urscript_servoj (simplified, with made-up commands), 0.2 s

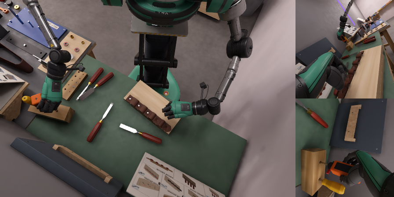R joints 12 98 -34 123 16 -49 31, 451 -468 1007, 27 -71 -66, 92 39 -4, 37, tips 10 22 124, 22 74 125, 4 74 125, -13 74 122, -28 73 109. L joints 24 37 -33 94 103 -61 -73, 429 53 926, 4 -50 -87, -6 86 -50, 0, tips 21 -44 81, 18 -48 124, 6 -44 74, -10 -40 66, -22 -39 60. Torso joints 341. Base. Camera 657 -50 1732, -33 2 -94, -6 100 4
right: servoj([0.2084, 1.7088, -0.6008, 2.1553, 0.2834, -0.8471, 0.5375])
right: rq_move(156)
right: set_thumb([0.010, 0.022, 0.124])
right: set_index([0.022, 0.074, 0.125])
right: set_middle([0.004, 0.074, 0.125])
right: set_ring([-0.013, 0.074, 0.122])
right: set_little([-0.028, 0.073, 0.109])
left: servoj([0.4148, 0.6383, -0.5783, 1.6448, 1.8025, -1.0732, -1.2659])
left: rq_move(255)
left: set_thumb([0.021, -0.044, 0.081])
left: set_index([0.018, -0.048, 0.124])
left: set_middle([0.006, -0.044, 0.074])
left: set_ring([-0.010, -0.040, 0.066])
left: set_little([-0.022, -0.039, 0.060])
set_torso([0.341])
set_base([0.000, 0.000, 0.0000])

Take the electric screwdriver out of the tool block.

right: servoj([0.1999, 1.6855, -0.6107, 2.1519, 0.2461, -0.8547, 0.5514])
right: rq_move(196)
right: set_thumb([0.015, 0.045, 0.117])
right: set_index([0.021, 0.063, 0.123])
right: set_middle([0.004, 0.068, 0.124])
right: set_ring([-0.012, 0.071, 0.121])
right: set_little([-0.028, 0.071, 0.109])
left: servoj([0.4103, 0.6431, -0.5739, 1.6498, 1.8066, -1.0737, -1.2685])
left: set_index([0.017, -0.048, 0.124])
left: set_ring([-0.009, -0.040, 0.066])
